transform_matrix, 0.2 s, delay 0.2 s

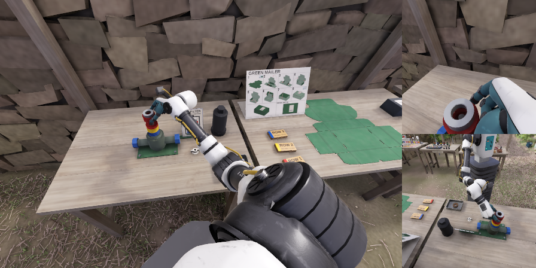R 624 -309 227, 34 63 -70, 89 -46 0, 34, tips 15 13 124, 15 78 125, 6 45 63, -10 42 56, -22 42 51. Head -45 47. Camera 51 -61 737, 47 -48 -74, -71 -70 0
matrix: 0.321 0.886 0.335 0.624 0.619 -0.464 0.633 -0.309 0.716 0.004 -0.698 0.227; gripper: 0.034; thumb: 0.015 0.013 0.124; index: 0.015 0.078 0.125; middle: 0.006 0.045 0.063; ring: -0.010 0.042 0.056; little: -0.022 0.042 0.051
head: -0.791 0.826

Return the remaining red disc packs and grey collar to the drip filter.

matrix: 0.323 0.885 0.335 0.625 0.619 -0.465 0.633 -0.309 0.716 0.004 -0.698 0.200; gripper: 0.019; thumb: 0.016 0.031 0.121; index: 0.017 0.060 0.122; middle: 0.006 0.044 0.063; ring: -0.010 0.042 0.057; little: -0.021 0.041 0.051
head: -0.789 0.826
